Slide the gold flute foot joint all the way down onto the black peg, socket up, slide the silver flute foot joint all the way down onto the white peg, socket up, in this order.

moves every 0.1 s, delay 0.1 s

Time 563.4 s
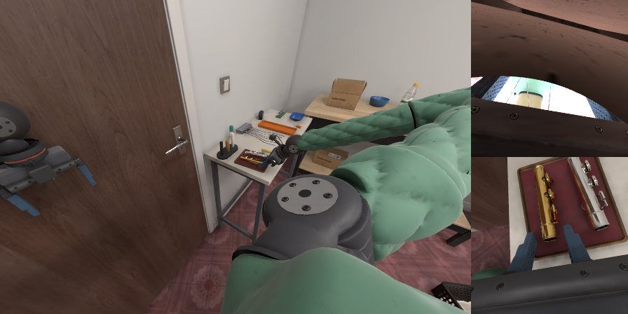C537 R534635411443576533550500586042e651523330 L385588319500600500556500583110e334585216

hold
R500498499
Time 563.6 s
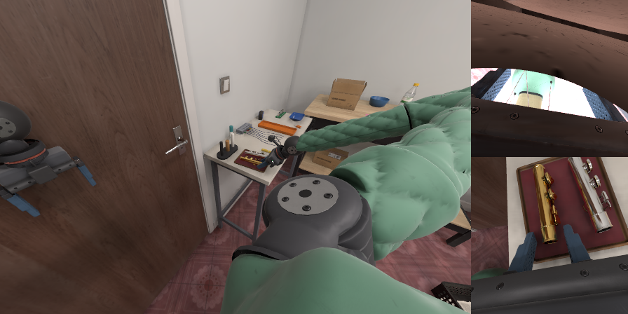C537 R533636412443576533550500586042e650524331 L385588319500600500556500583110e334585216

hold
R500499499500500500473
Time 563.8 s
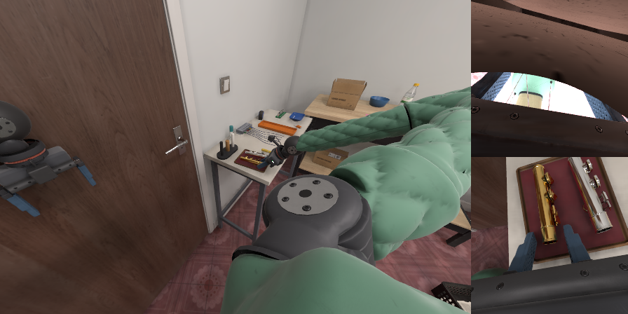C537 R533636412444576533550500586042e650525331 L385588320500600500556500583110e334585217

hold
hold
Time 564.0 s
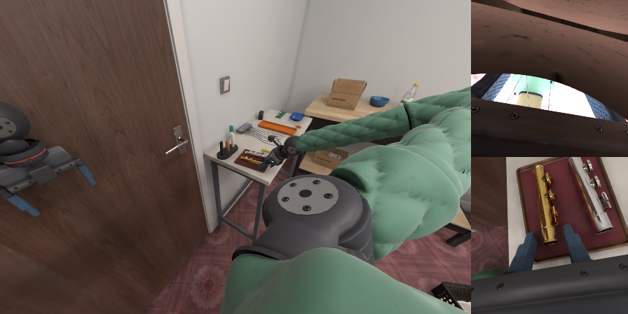C537 R533636412444576533550500586042e650525332 L385588320500600500556500583110e334585217

hold
hold
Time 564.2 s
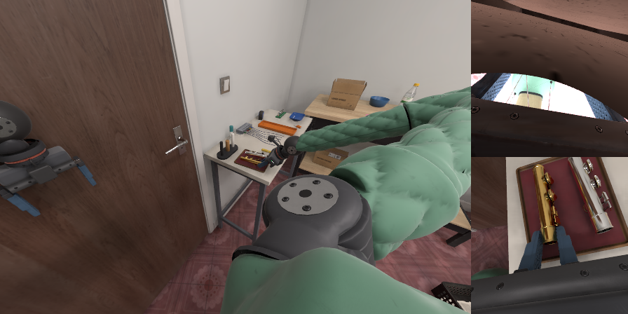C537 R533636412444576533550500586021e650525332 L385588320500600500556500583110e334585217

hold
R500496498500500500492
R500487498
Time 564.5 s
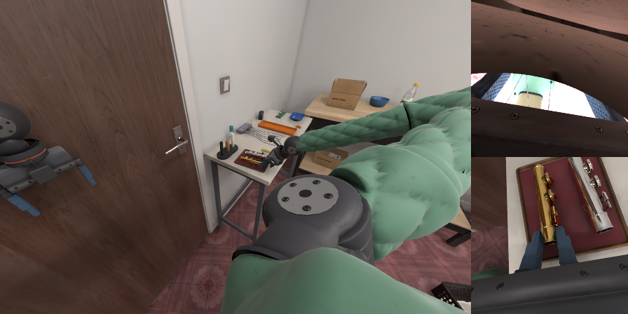C537 R533636412444576533550500586021e650525332 L385588320500600500556500583110e334585217

R500478499500501500500
R500471499499502500500
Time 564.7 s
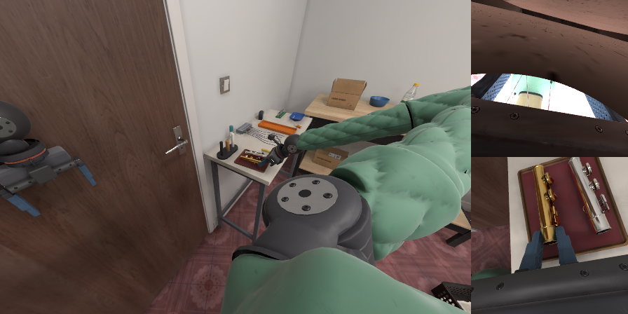C537 R533633411444576533550500586021e650523331 L385588319500600500556500583110e334585216

R500468499497503500500e501494492
R498465501493506500500
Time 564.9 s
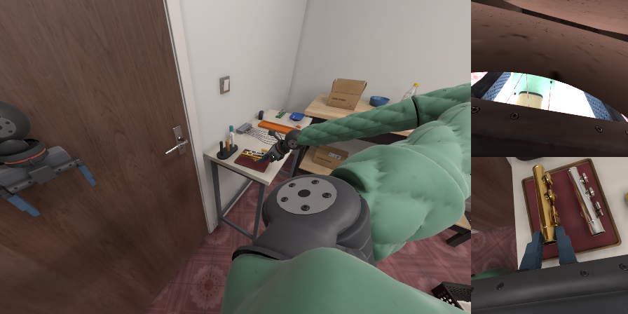C537 R533627412445577533552501585021e650521328 L385588319500600500556500583110e334585216

R494465504489510501500
R490465507484515501500
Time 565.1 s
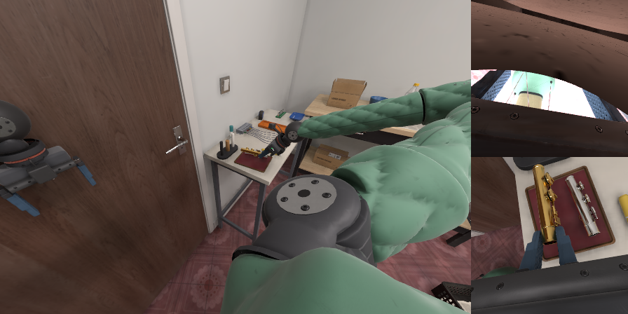C537 R532619412447579531557506582021e651519326 L385588320500600500556500583110e334585217

R487464511480520501500
R484463513475524501500
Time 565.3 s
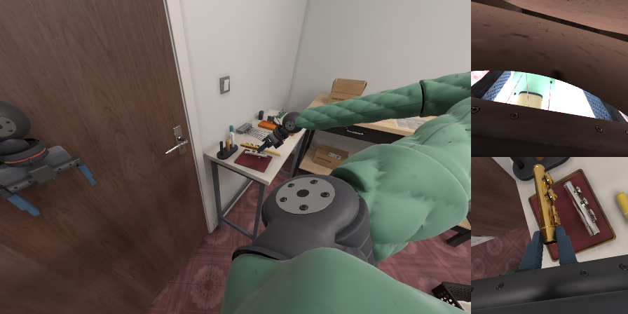C537 R530612414450582527567517573021e649516327 L385588320500600500556500583110e334585217

R481464514472527502500e482496534
R479464517470529502500e479499539
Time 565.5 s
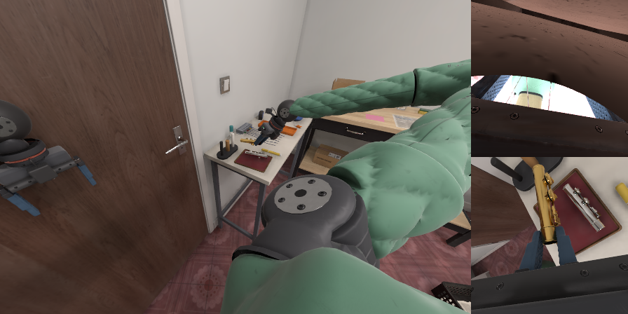C537 R526605418454586519579530554021e647513332 L385588320500600500556500583110e334584217

R477467518470529501500e478502542
R476469519470529501500e475503544
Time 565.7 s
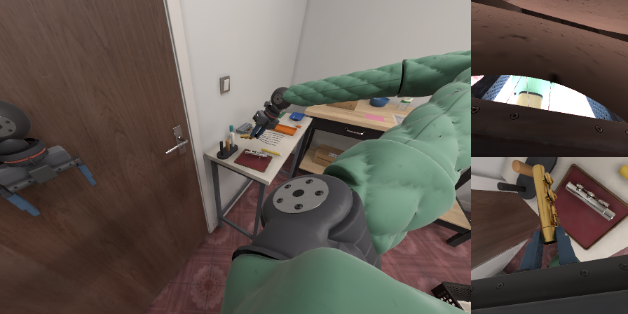C537 R522597422456589509587540528021e643512339 L385588320500600500556500583110e335584217

R474471520470530502500
R474474520470530502500
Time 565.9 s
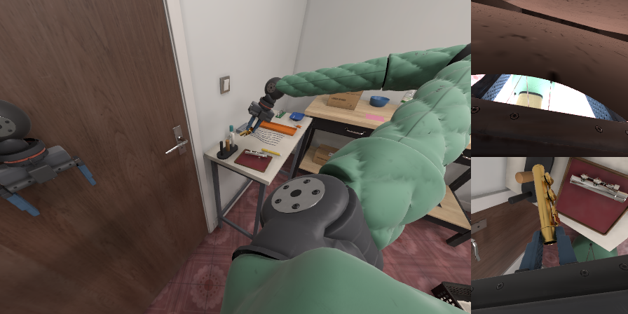C537 R517591426456590498590544498021e638512347 L385588319500600500556500583110e335584216

R474477520469530502500
R476482519469530501500
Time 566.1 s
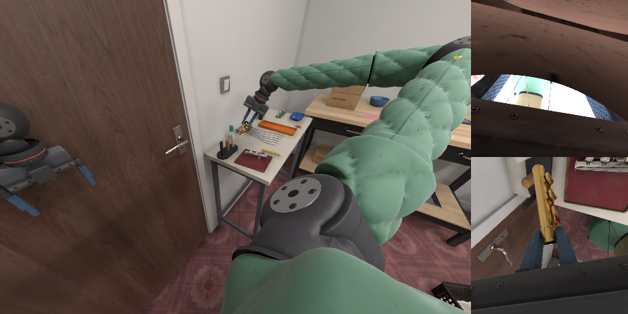C537 R511586430453588488585541468021e633513354 L385588319500600500556500583110e335584216

R477487519470529501500
R478492517473527501500
